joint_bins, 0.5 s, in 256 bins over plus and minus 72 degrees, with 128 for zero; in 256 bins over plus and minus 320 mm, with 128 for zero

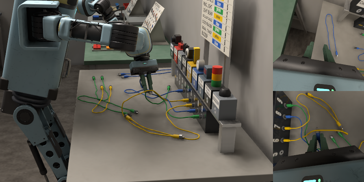R joints 103 34 -106 113 -112 106 156, 430 -241 105, 14 -54 -83, -97 -24 -1, 13. L joints 114 102 -101 141 -116 65 45, 366 417 195, 56 1 -83, 2 -100 0, 33. Torso joints 487. Base. Camera 247 -1784 649, 8 94 -33, 100 -9 0

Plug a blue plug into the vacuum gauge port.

142 152 121 150 103 95 53 0 128 128 128 128 128 128 128 76 128 128 128 128
